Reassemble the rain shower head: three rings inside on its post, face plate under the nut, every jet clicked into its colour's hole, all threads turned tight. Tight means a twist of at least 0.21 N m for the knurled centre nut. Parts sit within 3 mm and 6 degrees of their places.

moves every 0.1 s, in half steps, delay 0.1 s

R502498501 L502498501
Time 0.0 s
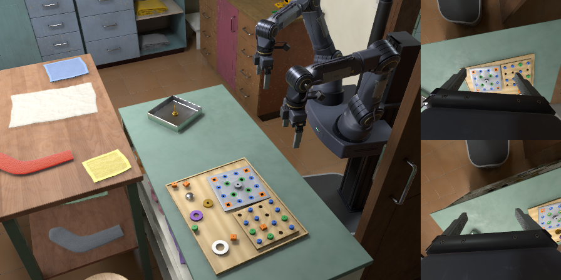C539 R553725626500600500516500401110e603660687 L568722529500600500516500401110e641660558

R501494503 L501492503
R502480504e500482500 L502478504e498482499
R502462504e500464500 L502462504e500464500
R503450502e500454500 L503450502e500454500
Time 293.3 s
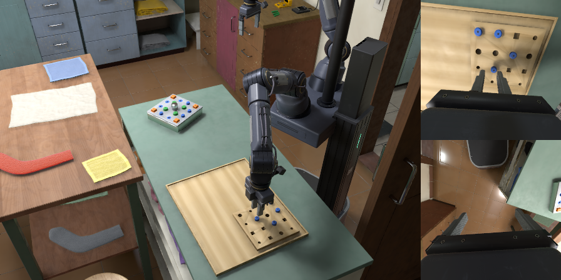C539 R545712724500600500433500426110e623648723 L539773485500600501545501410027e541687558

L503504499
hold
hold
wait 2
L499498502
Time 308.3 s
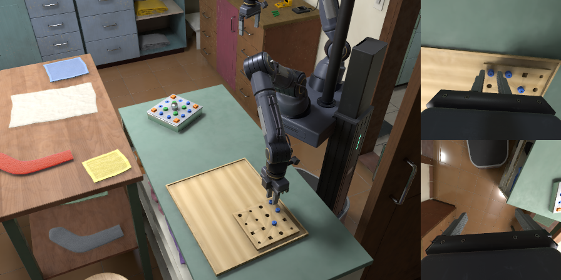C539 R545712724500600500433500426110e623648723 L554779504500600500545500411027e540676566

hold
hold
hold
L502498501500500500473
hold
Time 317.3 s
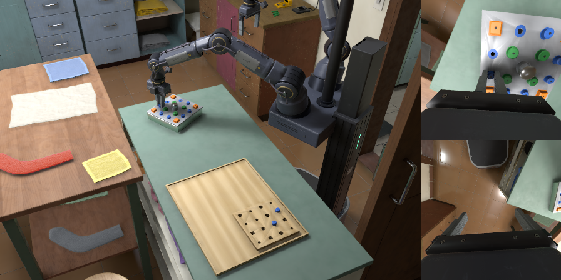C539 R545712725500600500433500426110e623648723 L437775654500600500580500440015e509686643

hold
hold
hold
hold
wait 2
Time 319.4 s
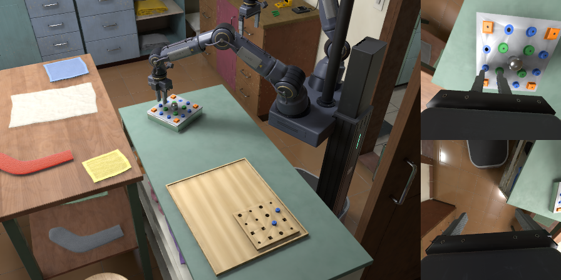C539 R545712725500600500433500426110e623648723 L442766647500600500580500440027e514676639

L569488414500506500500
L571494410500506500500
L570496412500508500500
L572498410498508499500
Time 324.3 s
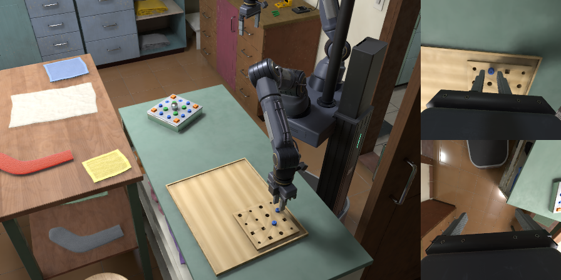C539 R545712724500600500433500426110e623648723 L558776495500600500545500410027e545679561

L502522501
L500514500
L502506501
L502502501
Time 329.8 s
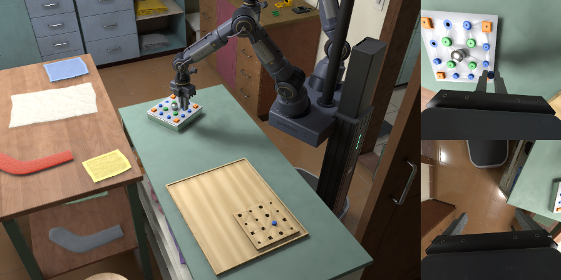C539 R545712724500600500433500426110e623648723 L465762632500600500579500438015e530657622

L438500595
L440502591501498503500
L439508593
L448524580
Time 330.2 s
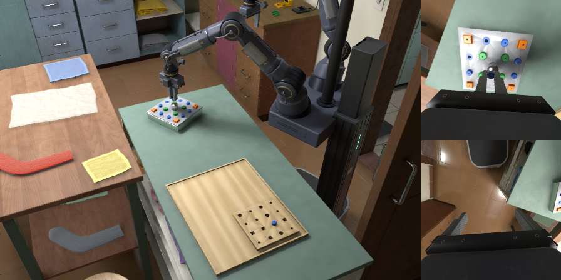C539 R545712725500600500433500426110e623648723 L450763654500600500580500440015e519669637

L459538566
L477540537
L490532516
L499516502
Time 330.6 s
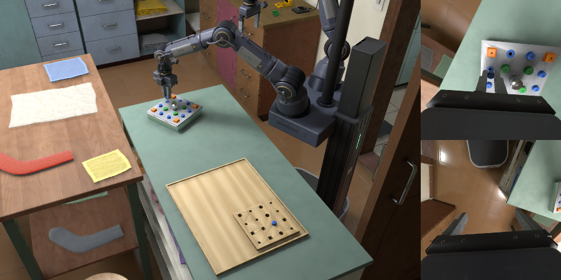C539 R544712725500600500433500426110e623648723 L444770663500600500580500440015e514678643

L502504501500500500500
hold
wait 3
L503496497
hold
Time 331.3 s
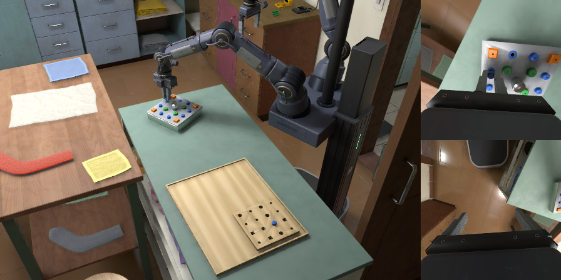C539 R545712725500600500433500426110e623648723 L444771663500600500580500440015e513680643

hold
hold
L504504501
L506512502
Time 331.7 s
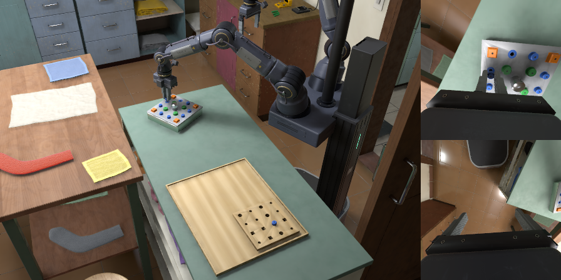C539 R545712725500600500433500426110e623648723 L444772663500600500580500440015e513680643

L506518502
L504518501
L504522499
L503528499
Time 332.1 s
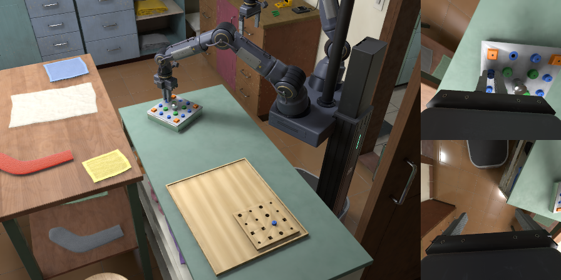C539 R545712725500600500433500426110e623648723 L444774663499600500580501440015e512681644

L503532499
L504536499
L504536499
hold
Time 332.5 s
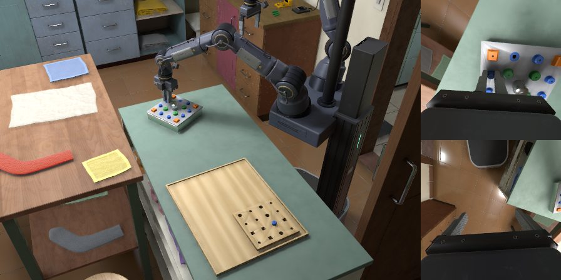C539 R545712725500600500433500426110e623648723 L444776663499600500580501440015e512682644

hold
L505518497
L505510497
L504502499
L504496499
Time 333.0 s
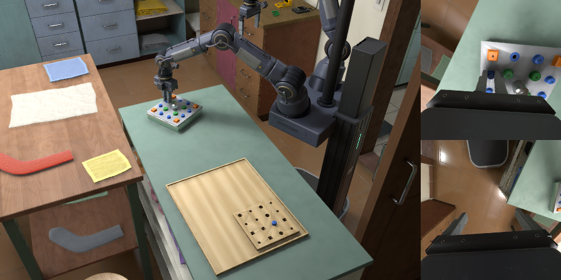C539 R545713725500600500433500426110e623648723 L444776663499600500580501440015e512682644

L504494499
hold
hold
L504494499500500500512
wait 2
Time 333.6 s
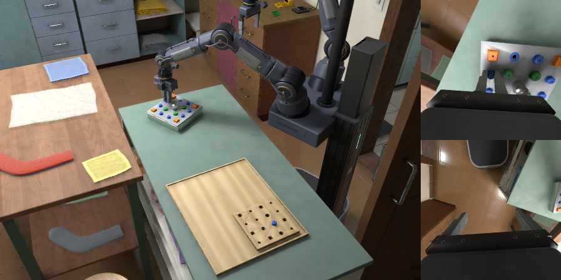C539 R544712725500600500433500426110e623648723 L444776663499600500580501440015e512681644

hold
hold
hold
hold
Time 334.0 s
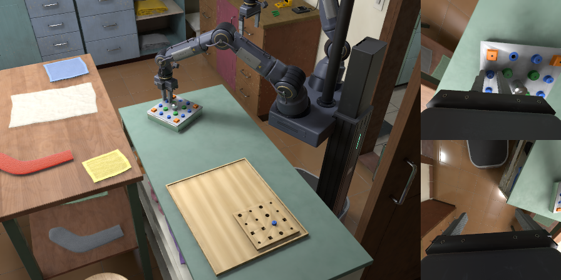C539 R545712724500600500433500426110e623648723 L444775663500600500580500440027e512681644

hold
hold
L503484499
L503470497
L511456487
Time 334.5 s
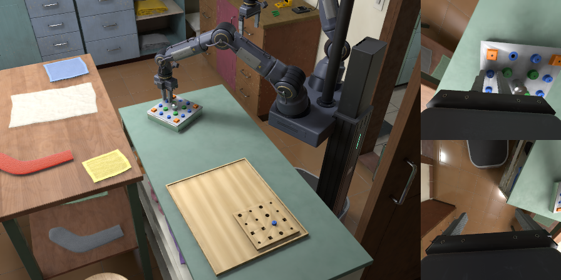C539 R545712725500600500433500426110e623648723 L444772663500600500580500440027e513680643

L524454468
L539460441500502500500
L551474418500504500500
L557488405500506500500
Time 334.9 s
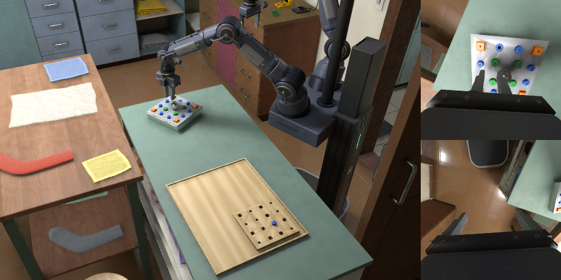C539 R545712725500600500433500426110e623648723 L451765652499600500579501439027e519669636

L560496404500506500500
L561498400498506499500
L562498403500506500500
L562498405501508498500
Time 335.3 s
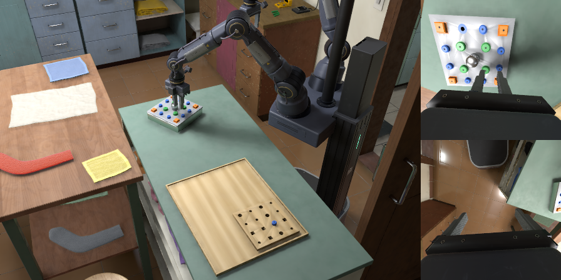C539 R545712724500600500433500426110e623648723 L463765631499600500576501436027e527660624

L560498402501508498500
L560498404498508499500
L560498402498508499500
L560496404500510500500
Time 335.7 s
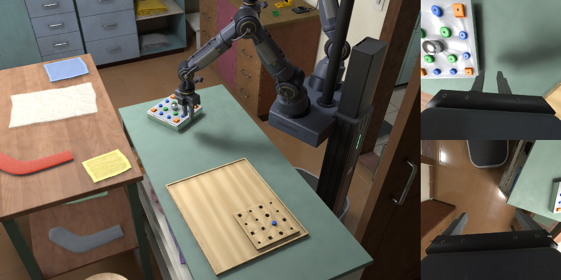C539 R545712724500600500433500426110e623648723 L475765611500600500572500431027e534654614

L560498402500510500500
L562498403500510500500
L562498405500508500500
L560498404500508500500
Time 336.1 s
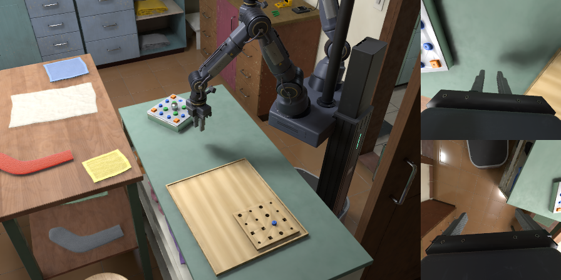C539 R545712724500600500433500426110e623648723 L486765593500600500568501426027e540652607

L560498402498510499500
L560498402498510499500
L560498402500510500500
L560498402500510500500
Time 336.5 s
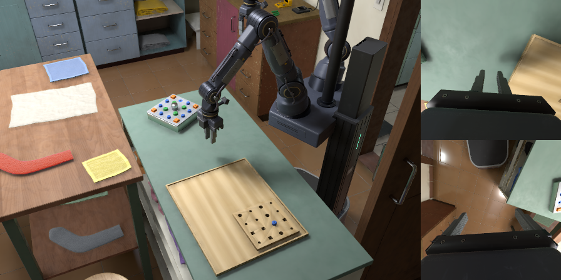C539 R545712725500600500433500426110e623648723 L500765570500600500562500422027e546650601

L560498402500510500500
L560498404500510500500
L560500404500510500500
L560498402498510499500
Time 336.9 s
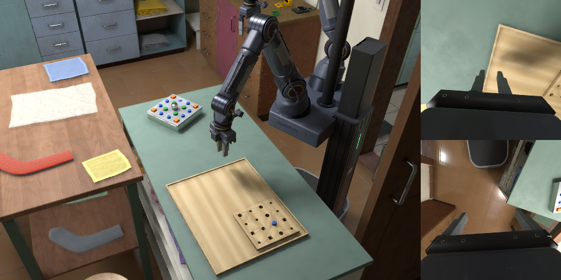C539 R545712725500600500433500426110e623648723 L512765550500600501556501417027e545652596

L560498404498508499500
L560498402499508502500
L561500400499508502500
L560500404500508500500
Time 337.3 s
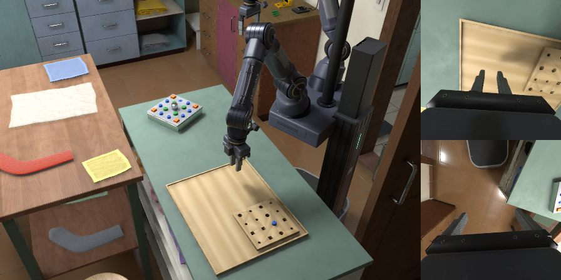C539 R545712724500600500433500426110e623648723 L524765529499600500551501414027e542657588

L560498402498508499500
L560498404498508499500
L560498404500506500500
L560500402500506500500
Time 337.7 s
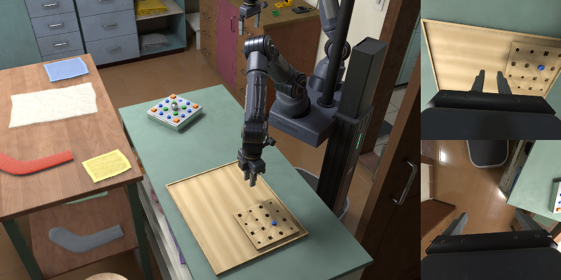C539 R545712725500600500433500426110e623648723 L536765509500600500547500412027e541666576

L560500402
L563504401
L559510406497502501500
L550526420
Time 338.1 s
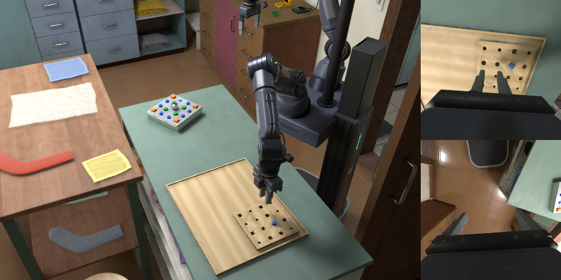C539 R545712724500600500433500426110e623648723 L549766489500600500545500411027e545678561

L539540439
L525542464
L511530485
L501514498
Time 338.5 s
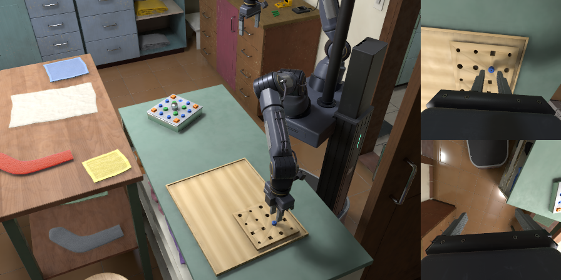C539 R545712724500600500433500426110e623648723 L554773480500600500544500410027e549687554

L502504501
hold
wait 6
L499500502
hold
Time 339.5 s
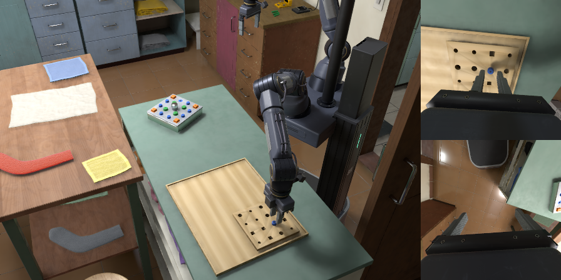C539 R545712724500600500433500426110e623648723 L554774480500600500544500410027e549688553

hold
hold
L502506501
L502512501
L502520501
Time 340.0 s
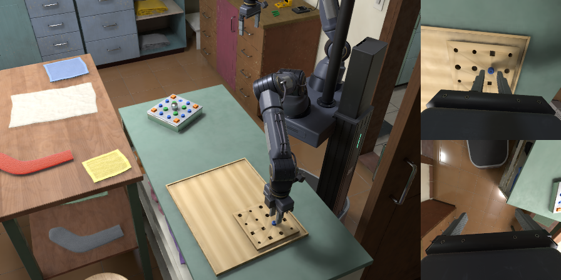C539 R545712724500600500433500426110e623648723 L554775480500600500544500410027e549688553

L502524501
L501522503
L501516503
L502508501
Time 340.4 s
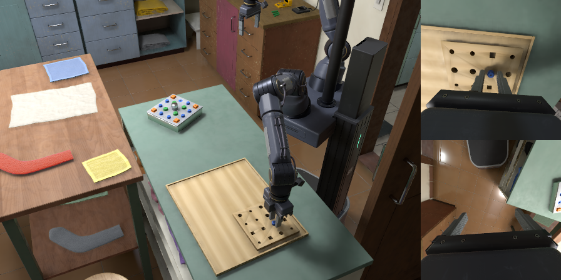C539 R545712724500600500433500426110e623648723 L554780480500600500544500410027e548691552

L502502501
hold
L502498501502500501473
hold
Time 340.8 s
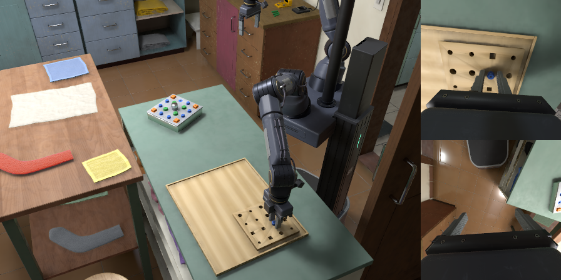C539 R545712724500600500433500426110e623648723 L554781480500600500544500410027e549691551

L502498501
hold
hold
hold
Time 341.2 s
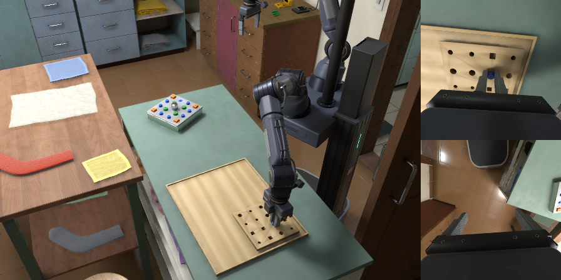C539 R545712724500600500433500426110e623648723 L554781480500600501544501410015e549692551

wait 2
L502494501
L502490501
L502484501
L501480503
hold
